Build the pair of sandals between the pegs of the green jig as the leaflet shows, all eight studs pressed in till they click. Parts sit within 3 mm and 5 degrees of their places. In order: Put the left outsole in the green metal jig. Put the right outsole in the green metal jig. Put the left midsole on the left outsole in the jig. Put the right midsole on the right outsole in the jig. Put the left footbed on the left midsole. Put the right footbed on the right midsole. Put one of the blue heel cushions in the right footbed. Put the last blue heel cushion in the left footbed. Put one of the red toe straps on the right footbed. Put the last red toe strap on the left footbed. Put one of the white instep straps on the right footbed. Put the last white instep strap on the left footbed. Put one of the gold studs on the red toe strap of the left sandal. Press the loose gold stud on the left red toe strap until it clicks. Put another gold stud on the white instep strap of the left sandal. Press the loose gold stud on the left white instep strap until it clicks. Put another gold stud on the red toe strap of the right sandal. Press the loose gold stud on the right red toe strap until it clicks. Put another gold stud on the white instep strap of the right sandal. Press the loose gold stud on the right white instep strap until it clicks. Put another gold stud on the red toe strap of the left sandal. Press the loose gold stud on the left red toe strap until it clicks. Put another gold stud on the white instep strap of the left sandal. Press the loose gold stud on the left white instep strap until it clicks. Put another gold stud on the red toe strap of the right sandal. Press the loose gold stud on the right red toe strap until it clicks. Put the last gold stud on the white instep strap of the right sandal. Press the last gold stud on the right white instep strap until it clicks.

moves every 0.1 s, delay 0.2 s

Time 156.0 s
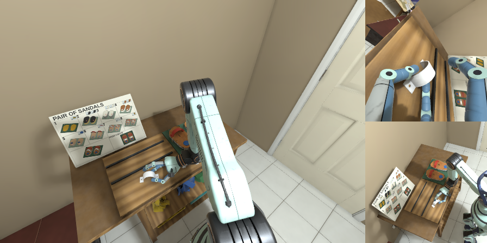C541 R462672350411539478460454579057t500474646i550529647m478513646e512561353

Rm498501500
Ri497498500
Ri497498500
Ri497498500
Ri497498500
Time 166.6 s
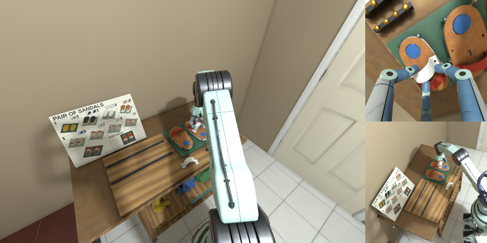C541 R525658428500600502409499541037t500475646i525514646m477513647e524553351

R500505500
R500502500
Rt500501501m502499500
hold
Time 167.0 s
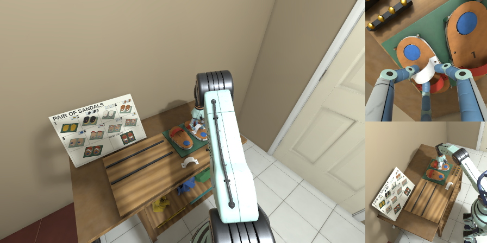C541 R525661428499600503409498540037t500475646i525514646m477513647e524554351

hold
Rm502498499
Rt500500499m502498499
Rt500499499
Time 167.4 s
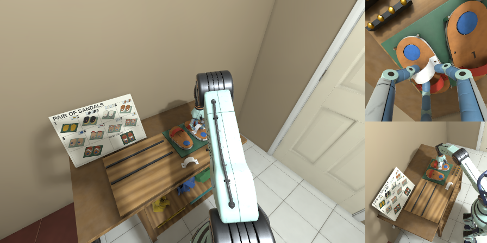C541 R525661428499600503409498540036t500476647i525514646m478513647e524554351

Rm502498499
Rm502497499
Rt500501500
Rm501498500
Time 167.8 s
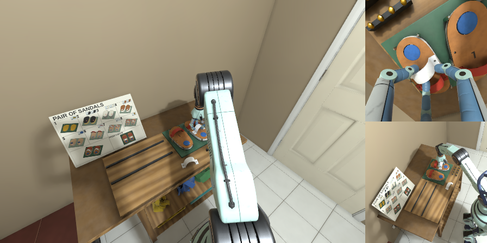C541 R525661428499600503409498540036t500474646i525514646m480512647e524554351

Rt500498500m499500500
Rt500499499
Rm499501499
Rt500499500m499501500
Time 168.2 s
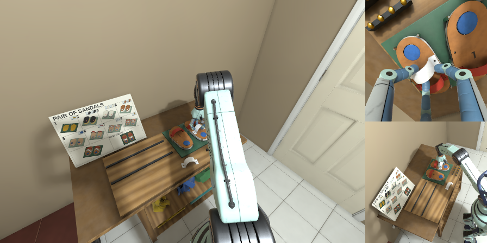C541 R525661428499600503409498540036t500473647i525514646m479511647e524554351

Rm499501500
Rm498501500
hold
Rm498501500
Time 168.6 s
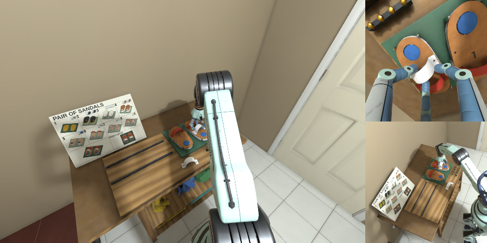C541 R525661428499600503409498540038t500472646i525514646m478512646e524554351

Rm498502500
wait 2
R501498500499498499500
R501497499497497499500
R501498499497498499500
hold
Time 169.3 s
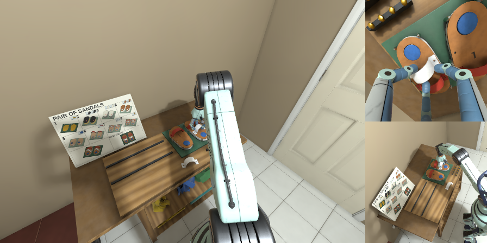C541 R525661428500600503408498539040t500472646i525514646m476514646e524554351

hold
hold
Rt500501500m501499500
hold
hold
Rt500501500m501499500
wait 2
Rt500501500m501500500
hold
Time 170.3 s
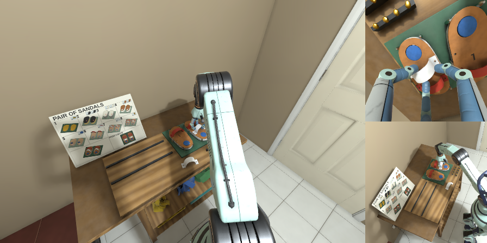C541 R525660428500600500407500538038t500474646i525514646m477513646e524555352

hold
Rt500501500m501499500
hold
hold
R500497500
R500495500
R500496500
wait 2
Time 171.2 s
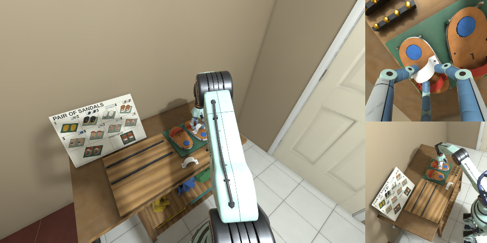C541 R525659428500600500407500538037t500474646i525514646m478513646e524555351

Rm500498500
hold
R499501501499502500500
R499502502499503500500m501499500
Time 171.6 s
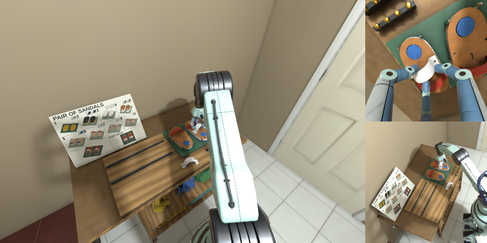C541 R525659428500600500407500538037t500474646i525514646m477513646e524554351

R499504502499503500500m502500500
R499505501499502500500m502501500
hold
hold
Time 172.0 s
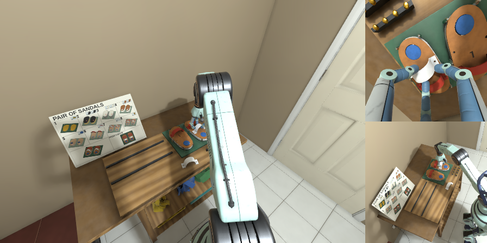C541 R525660428500600499409501541037t500474646i525514646m478513647e524557353

Rt500501500m501499500
hold
Rt500498500m498501500
Rm499500500
hold
Rt500499500m499501500
Rt500499500m499501500
Rm499500500
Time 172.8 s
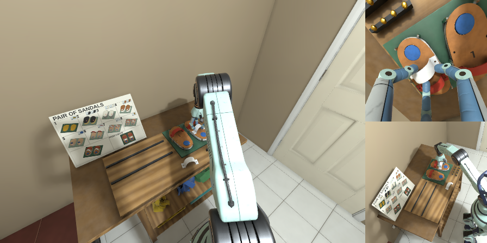C541 R525661428500600498409501542040t500472646i525514646m476514647e524557353

Rm499500500
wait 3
R499489496500501500500
R497479490500502500500
R492483474501504500500
R487493458500506500500
R485497451500507500500
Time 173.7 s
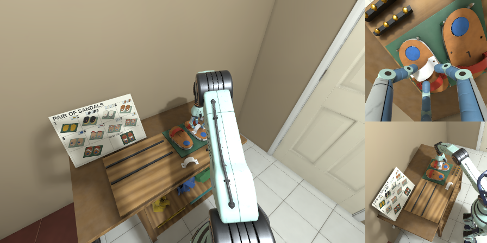C541 R524656426500600498410501543040t500472646i525514646m476514647e523553350

R485499450500508500500
R485500450500508500500
R485500451500508500500
R484500450500508500500
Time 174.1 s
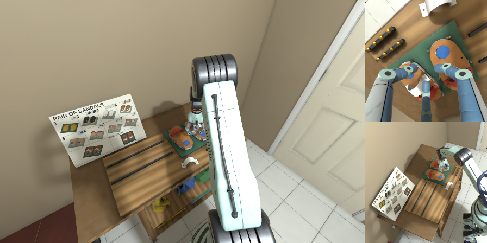C541 R518654407500600500415500552040t500472646i525514646m476514647e519538338

R485501450499507500500
R485507452499506500500
R487513457499506500500
R491517469499504500500
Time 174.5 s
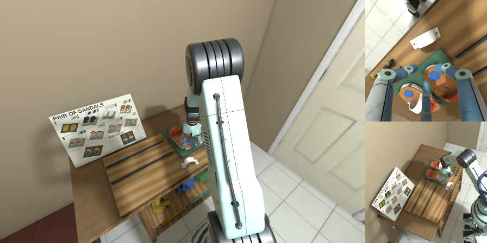C541 R512655385500600501421500562040t500472646i525514646m476514647e516528326

R495517483500502500500
R498512493
hold
R500500499
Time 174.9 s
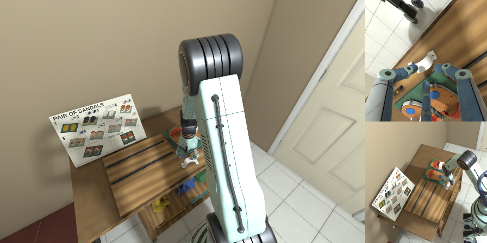C541 R507661371500600501425500567040t500472646i525514646m476514647e513526322

hold
R500501500
R501507500
R502514500
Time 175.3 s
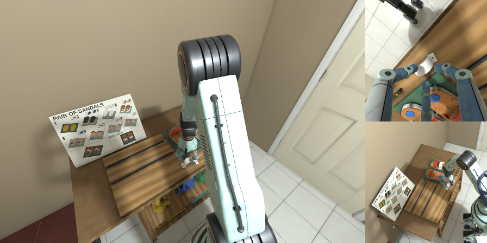C541 R507662370500600501425500567040t500472646i525514646m476514647e513527323

R502516500
R501513500
R500507499
hold
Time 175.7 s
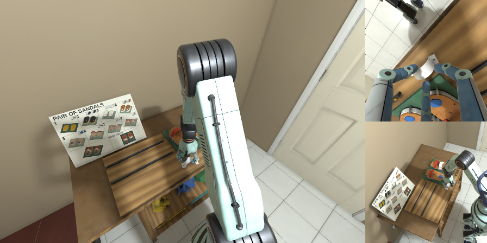C541 R508667370500600500425500567040t500472646i525514646m476514647e512529326

hold
hold
Rt500501500m501499500
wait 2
Rt500501500m501499500
Rt500501500m501499500
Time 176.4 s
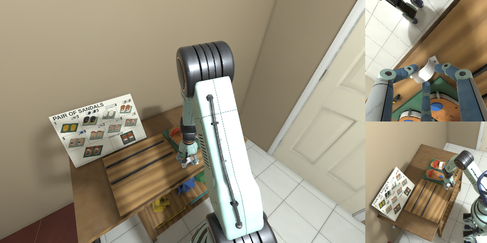C541 R508669370500600501425500567038t500473646i525514646m477513647e512530327

Rt500501500m501499500
Rt500502500m502499500
hold
hold
Rm502498499
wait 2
Rt500501500
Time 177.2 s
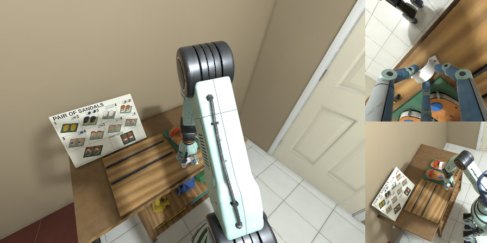C541 R508669370500600501425500567037t500474647i525514646m479513647e512530327

hold
Rm501498500
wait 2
R500489500
R500477501
R500467502
R499462505500499500500
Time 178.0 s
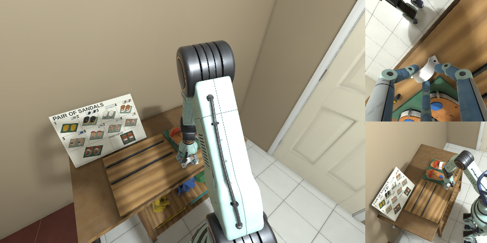C541 R508667370500600500425500567037t500474647i525514646m479512647e512529326

R496468514499497500500
R494480521499496499500
R496491515
R499497505500499500500
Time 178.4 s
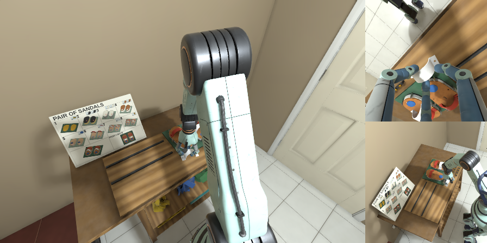C541 R507652373500600500424500565037t500474647i525514646m479512647e514523318

hold
R500500500
R499501503500499500500
R496501514500497500500
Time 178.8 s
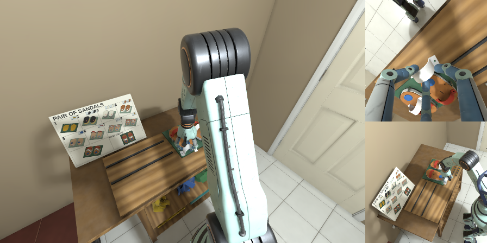C541 R506650377501600500422500563037t500474647i525514646m479512647e514523318

R492501527500494500500
R489501540500491500500
R487502548500489500500
R487506550500489500500
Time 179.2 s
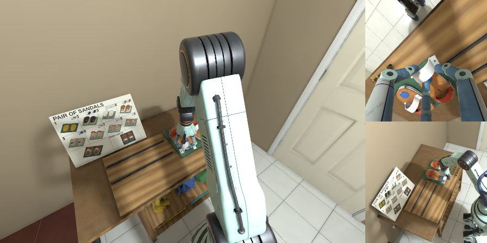C541 R504650386501600500418501558037t500474647i525514646m479512647e512528325

R488510548500490500500
R491514535500494500500
R494516521501497500500
R497510509
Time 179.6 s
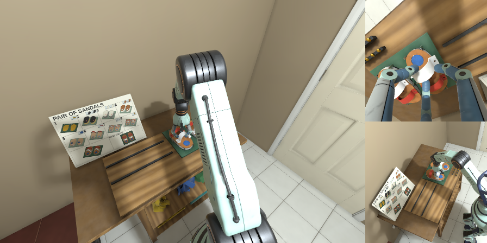C541 R499652404501600499411501545037t500474647i525514646m479512647e511538336

hold
hold
hold
R500505501
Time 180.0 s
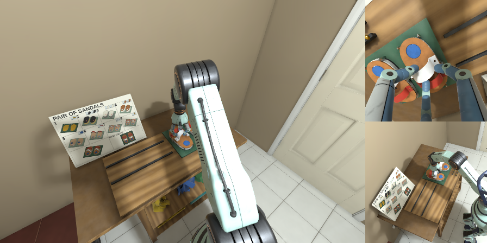C541 R497657410501600500410501543037t500474647i525514646m479512647e509543341

R500510501500500499500
R500510501
R500508500
R500505500500501500500
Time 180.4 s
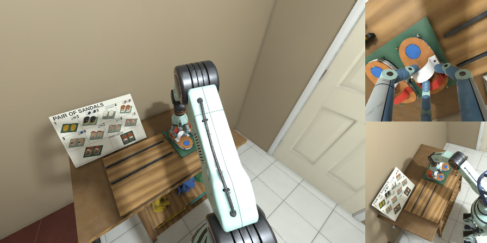C541 R497659410502600500410502543037t500474647i525514646m479512647e509545341

hold
hold
hold
Rt500499499m499501500
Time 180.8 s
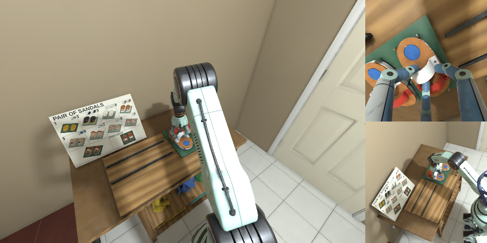C541 R497661410502600500410502544037t500474646i525514646m478512647e509546342

hold
hold
Rt500497500m499500500
Rt500497501m499501500
Rt500498501
hold
Rt500501500m499500500
Rm499500500
hold
Rm499501500
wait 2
R500495500500500501500m499500500
R500488500
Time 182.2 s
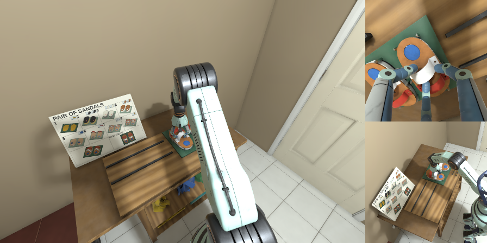C541 R497661410502600500410502544041t500472647i525514646m476514647e509546342

R500481500501500501500
R500478500
R500485500
hold
